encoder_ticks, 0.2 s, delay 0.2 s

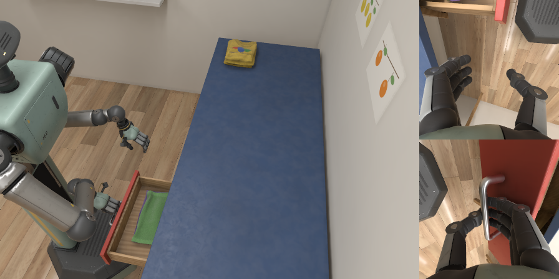R joints 45 12 -129 103 -36 -91 165, 264 -51 690, 61 -3 -79, 79 -2 61, 0, tips 0 -13 144, 23 2 143, 0 3 143, -23 2 142. L joints -36 -8 5 137 4 -86 -15, 308 247 827, 27 -2 -96, -96 4 -27, 65, tips 0 43 145, 23 -41 147, 0 -40 146, -23 -41 147. Torso joints 797. Base. Camera 789 -688 2071, -8 64 -77, 99 13 0
2560,2185,578,3223,1637,1016,3929,0,0,-13,144,23,2,143,0,3,143,-23,2,142,1640,1956,2103,3610,2092,1073,1874,65,0,43,145,23,-41,147,0,-40,146,-23,-41,147,797,0,0,2048

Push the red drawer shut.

2604,2206,606,3215,1635,1078,3903,0,0,9,133,23,1,142,0,1,142,-23,2,142,1640,1955,2103,3608,2092,1074,1873,66,0,43,145,23,-40,147,0,-41,146,-23,-40,147,798,0,0,2048
